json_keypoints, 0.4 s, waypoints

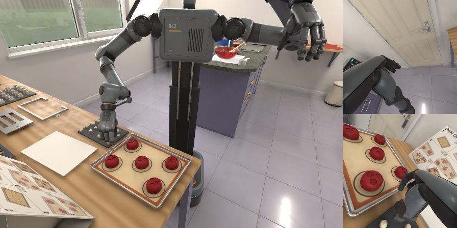R 492 -280 34, 0 2 -100, 99 13 0, 16, tips 17 23 108, 26 68 109, 6 44 75, -13 40 66. L 440 358 445, 0 -2 -100, -97 -24 0, 96, tips 17 13 122, 29 -106 123, 6 -107 125, -18 -107 121. Base. Camera 1081 56 572, -84 -11 -53, -14 99 2
{"right": {"points": [491.7, -281.7, 153.9, 473.9, -282.2, 33.8, 509.8, -277.4, 33.9], "thumb": [17.3, 23.2, 107.6], "index": [25.9, 67.7, 108.9], "middle": [5.6, 44.2, 75.1], "ring": [-13.1, 40.5, 66.3]}, "left": {"points": [439.8, 359.4, 565.3, 383.4, 343.4, 445.6, 496.0, 371.6, 445.0], "thumb": [16.9, 12.7, 122.0], "index": [29.1, -106.0, 123.5], "middle": [5.6, -106.9, 124.6], "ring": [-18.0, -107.0, 121.0]}, "base": [0.0, 0.0, 0.000]}

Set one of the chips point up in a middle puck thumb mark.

{"right": {"points": [493.3, -310.0, 141.1, 476.5, -309.0, 21.0, 511.4, -308.7, 21.2], "thumb": [17.3, 24.8, 107.3], "index": [25.8, 68.0, 108.7], "middle": [5.6, 43.2, 75.1], "ring": [-13.1, 40.5, 67.3]}, "left": {"points": [439.9, 359.5, 565.3, 383.5, 343.5, 445.5, 496.1, 371.7, 445.0]}, "base": [0.1, 0.0, 0.000]}
